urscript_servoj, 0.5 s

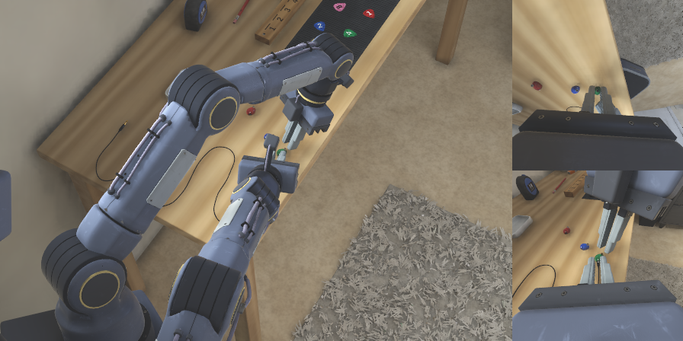R joints -56 86 -1 54 33 1 135, 436 466 29, 35 75 -56, 90 -43 1, 10. L joints 24 54 -13 49 -12 90 -10, 473 497 30, -37 -12 -92, 30 -95 1, 10. Torso joints 437. Camera 250 -393 1334, 9 54 -84, 97 -23 -4
servoj([-0.9829, 1.5077, -0.0239, 0.9419, 0.5788, 0.0229, 2.3557]) # right
rq_move(232) # right
servoj([0.4220, 0.9401, -0.2260, 0.8608, -0.2088, 1.5669, -0.1781]) # left
rq_move(232) # left
set_torso([0.437])

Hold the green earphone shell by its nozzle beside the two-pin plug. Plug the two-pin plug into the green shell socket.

servoj([-0.9775, 1.3334, 0.0053, 1.1517, 0.5799, -0.0193, 2.3413]) # right
rq_move(186) # right
servoj([0.4021, 0.9272, -0.2259, 0.7175, -0.2080, 1.7249, -0.1942]) # left
rq_move(190) # left
